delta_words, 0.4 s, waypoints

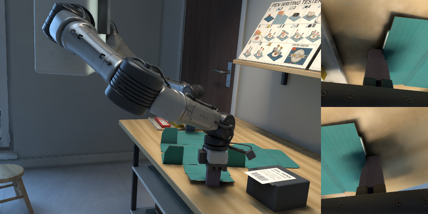R 178 405 916, 0 100 0, 4 0 -100, 0. L 158 405 1449, 0 100 0, 4 0 -100, 0. Base. Camera 422, 1 21 98, 100 -6 0

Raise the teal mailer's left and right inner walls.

R left 1 up 75 away 41 tipaway 1 open 1 L right 2 up 76 near 40 tipaway 0 open 1 B500500500
